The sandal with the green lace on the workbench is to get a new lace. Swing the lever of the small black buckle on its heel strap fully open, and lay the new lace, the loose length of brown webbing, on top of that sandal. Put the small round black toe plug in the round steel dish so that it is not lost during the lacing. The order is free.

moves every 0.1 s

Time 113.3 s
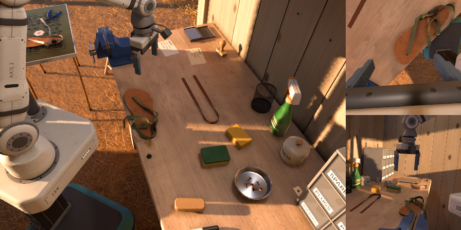C550 R478659449501600500457501410110e417558392

R500500500500500500460
R501504496500499500460
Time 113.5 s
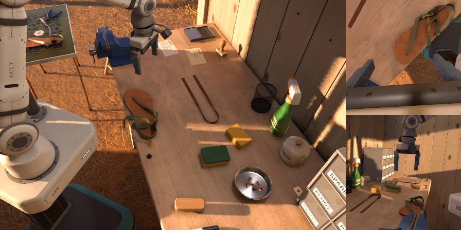C550 R478659449501600500457501410110e417558392

R502511489500498500460
R505520481500496500500
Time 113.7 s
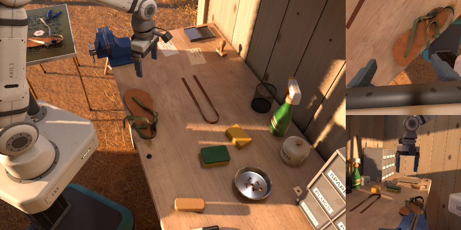C550 R479662446501600500458501409096e418558392

R507527474500495500460
R508534467500494500460
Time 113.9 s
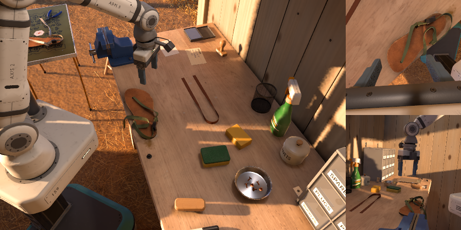C550 R480668440500600500462501407078e419558391

R509538462500492500460
R509541460500491500463
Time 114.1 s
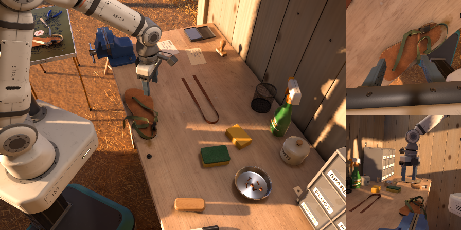C550 R482677432500600501468501405060e422559390

R510542460500492500500
R509540464499493500500
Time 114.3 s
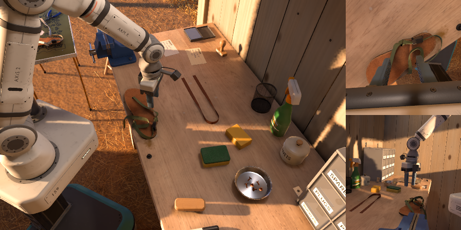C550 R485686423500600501473501404042e427561389

R507536470499493500500
R505528477500495500500
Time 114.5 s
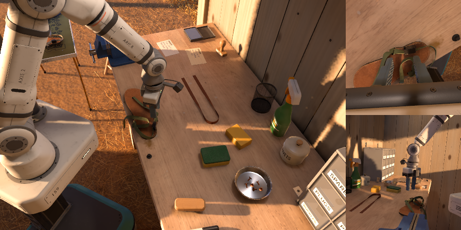C550 R486693417500600500478500402036e432563389

R504521483500496500500
R502512490
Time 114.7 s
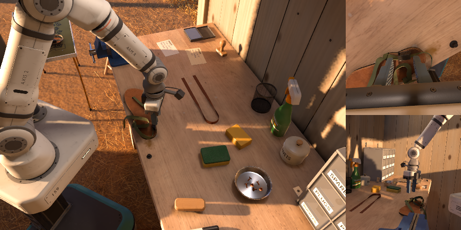C550 R487697414500600500481500402036e435565389

hold
hold
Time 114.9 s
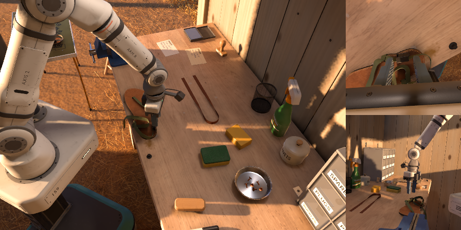C550 R487698414500600500481500402036e436565389

hold
R501502500
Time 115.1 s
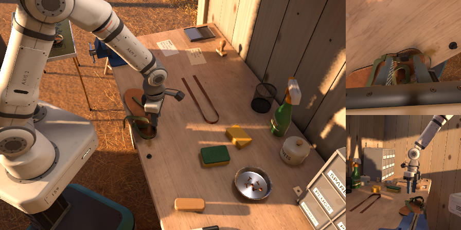C550 R487698414500600500481500402036e436565389

R502510500
R503518500
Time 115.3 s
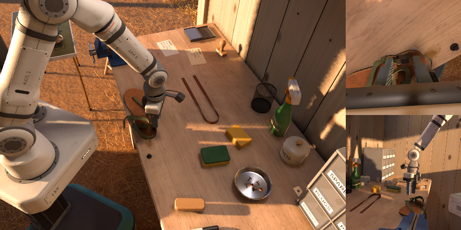C550 R487700414500600500481500402036e437566389

R502519501
R501516500
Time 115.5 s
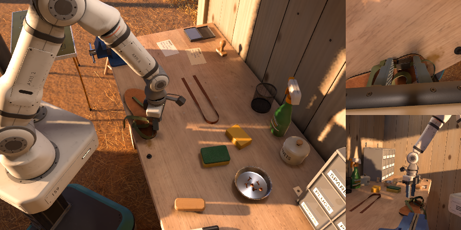C550 R488704414500600500481500402036e441568391

R500513500
R500511500
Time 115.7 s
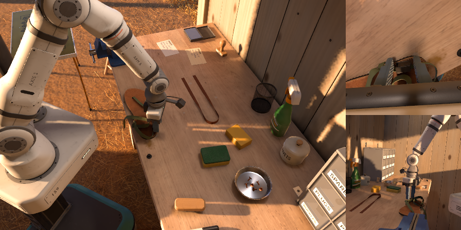C550 R488707414500600500481500402036e443570392

R500507500
hold
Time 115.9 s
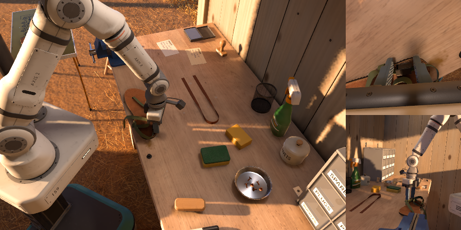C550 R488708414500600500481500402036e444571392

hold
hold
R500499500500500500482
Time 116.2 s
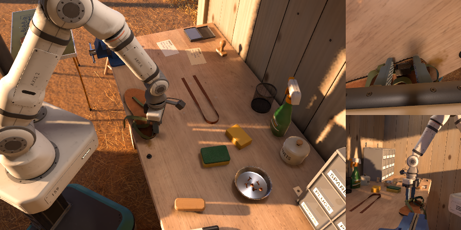C550 R488708414500600500481500402036e444571392

hold
R500500500
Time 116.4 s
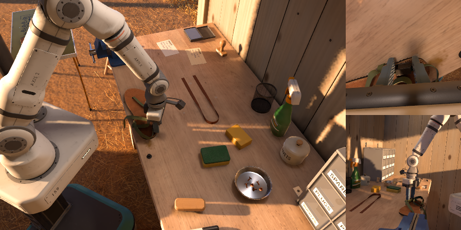C550 R488708414500600500481500402030e444571392

hold
R500500500500500500482
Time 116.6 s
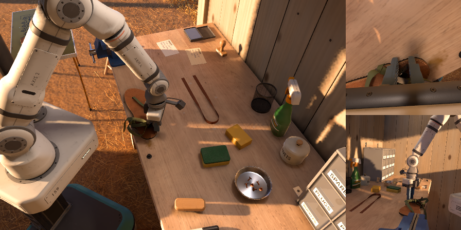C550 R488708414500600500481500402018e444571392

R498500501
R497500501
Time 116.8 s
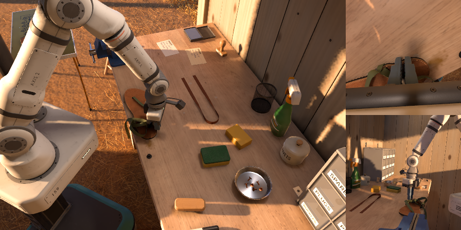C550 R487708414500600500481500402003e444571392

R497500501
R499500500
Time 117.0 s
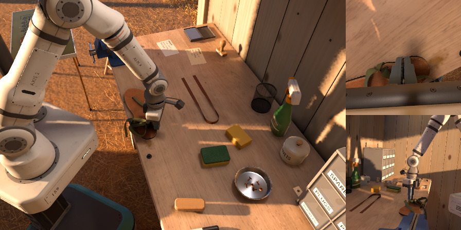C550 R487708414500600500481500402003e443570392

R501500500500498500500
R503500500500495500500
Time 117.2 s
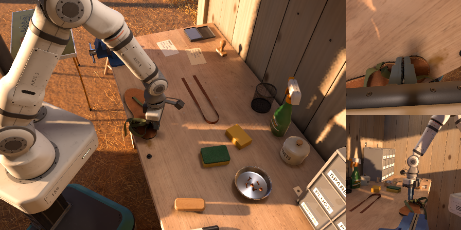C550 R487708414500600500482500402003e443571392

R504500501500491500500
R505500501500489500500
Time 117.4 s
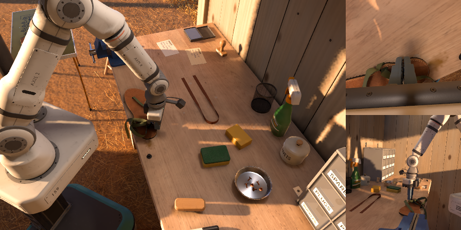C550 R488708414500600500488500401003e444571393

R505500501500490500500
R505500500500492500500
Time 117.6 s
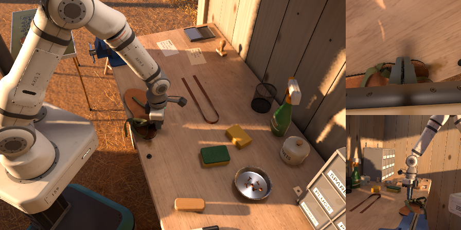C550 R489708415500600500495500400003e444571393

hold
R501499500500498499500
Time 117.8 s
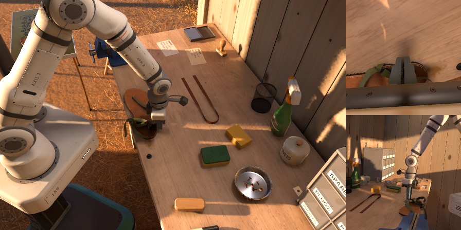C550 R490708415499600500499500400003e445571393

hold
R500500500500500500500
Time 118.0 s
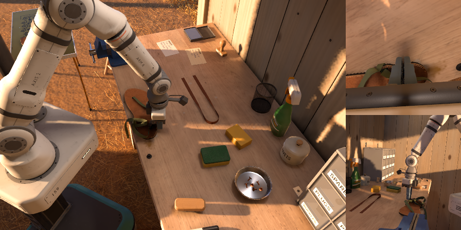C550 R490708415500600500500500400003e444571393

hold
R500500500
